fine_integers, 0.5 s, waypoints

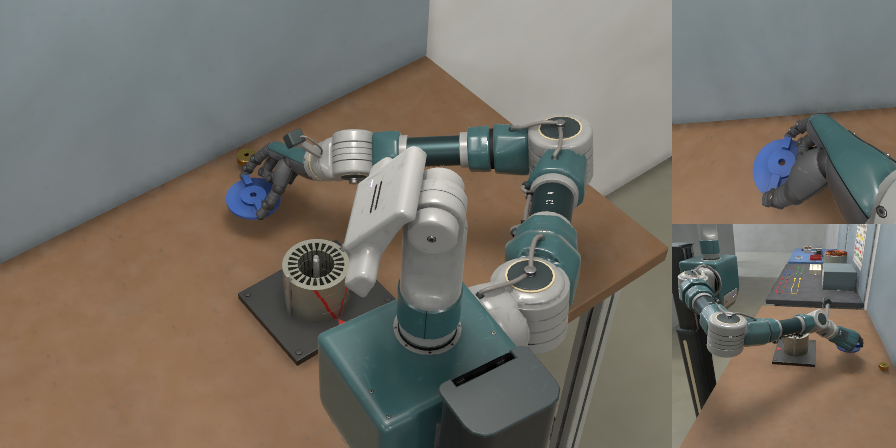R 631 -36 73, 12 67 -74, 99 -17 1, 57, tips 14 -2 125, 15 94 126, 6 45 63, -10 42 56, -22 41 51. Base. Camera -609 477 1420, 60 -32 -73, -49 -87 -1
63051,-3595,7259,-19531,-16535,-7691,5688,1368,-234,12452,1519,9448,12564,613,4460,6304,-1005,4219,5633,-2160,4142,5084,0,0,0

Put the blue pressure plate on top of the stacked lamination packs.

51858,-4093,13405,-15646,-19456,-6158,4193,1603,2584,12527,1677,6654,12563,612,4463,6329,-1013,4226,5626,-2124,4143,5074,-20,-16,-1
